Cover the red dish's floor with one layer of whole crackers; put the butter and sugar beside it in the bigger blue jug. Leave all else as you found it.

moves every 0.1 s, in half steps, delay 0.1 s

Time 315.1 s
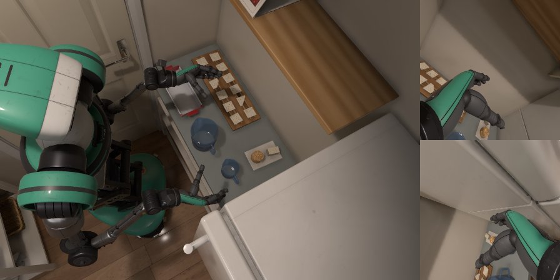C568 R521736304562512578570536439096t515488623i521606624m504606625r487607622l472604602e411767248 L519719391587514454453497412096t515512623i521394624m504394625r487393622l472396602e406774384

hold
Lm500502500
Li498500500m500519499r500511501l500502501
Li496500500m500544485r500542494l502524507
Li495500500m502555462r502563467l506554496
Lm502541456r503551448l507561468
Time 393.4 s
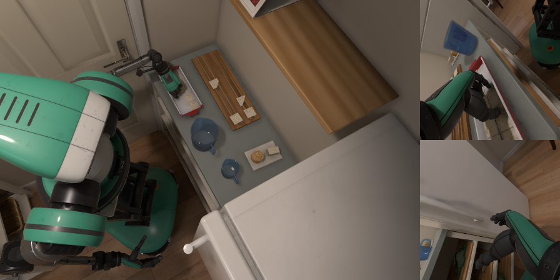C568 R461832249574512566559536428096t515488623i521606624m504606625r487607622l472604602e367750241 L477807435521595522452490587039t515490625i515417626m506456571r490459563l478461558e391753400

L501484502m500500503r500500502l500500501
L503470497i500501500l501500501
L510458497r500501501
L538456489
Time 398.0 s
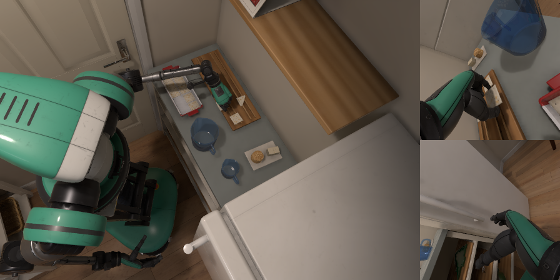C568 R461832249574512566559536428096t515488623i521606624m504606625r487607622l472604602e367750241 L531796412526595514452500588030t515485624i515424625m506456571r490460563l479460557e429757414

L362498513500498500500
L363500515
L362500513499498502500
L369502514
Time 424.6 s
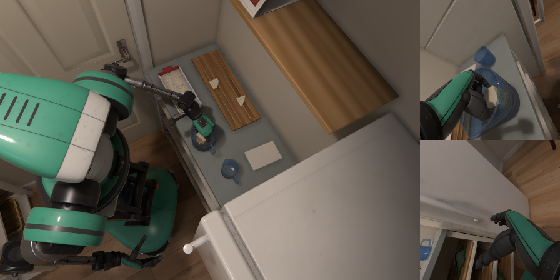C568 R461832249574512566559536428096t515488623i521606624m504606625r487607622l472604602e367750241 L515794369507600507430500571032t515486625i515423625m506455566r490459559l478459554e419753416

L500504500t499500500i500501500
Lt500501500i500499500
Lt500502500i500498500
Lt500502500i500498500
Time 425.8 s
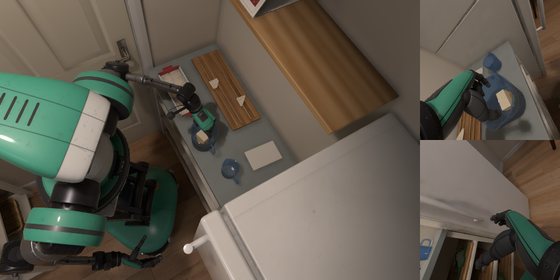C568 R461832249574512566559536428096t515488623i521606624m504606625r487607622l472604602e367749241 L514777370508599507429501571041t515492625i515415625m506456573r490459563l478459557e421751419

L454462599507500481500l500501501e399500469
L448482613508498477500r500501501
L451486610510498476500
L460490591509498483500r500501501l501501501
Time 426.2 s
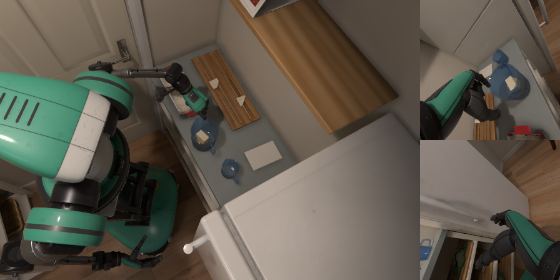C568 R461832249574512566559536428096t515488623i521606624m504606625r487607622l472604602e367750241 L506766390523597512430508571041t515492625i515415625m506456574r490459565l478460558e400750411

L473494564507500488500
L487498535
hold
hold
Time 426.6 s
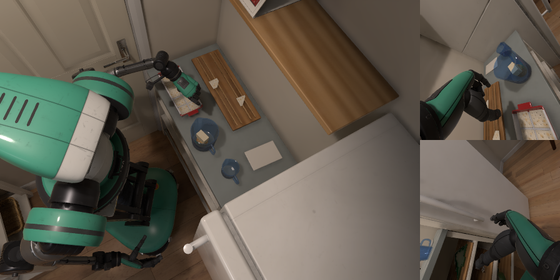C568 R461832249574512566559536428096t515488623i521606624m504606625r487607622l472604602e367750241 L501765401531594515430512571041t515492625i515415625m506456574r490460566l479461559e394750407

hold
hold
hold
hold
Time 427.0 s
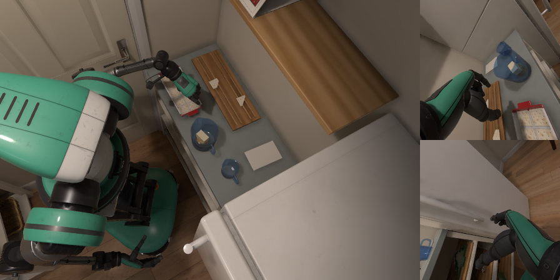C568 R461832249574512566559536428096t515488623i521606624m504606625r487607622l472604602e367750241 L501765401530594515430511571041t515492625i515415625m506456574r490460566l479461559e394750407

hold
hold
hold
hold
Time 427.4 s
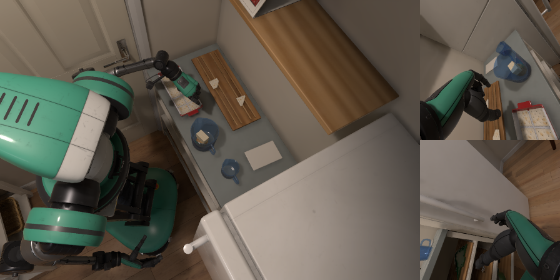C568 R461832249574512566559536428096t515488623i521606624m504606625r487607622l472604602e367750241 L501765401530594515430511571041t515492625i515415625m506456574r490460566l479461559e394750407

done
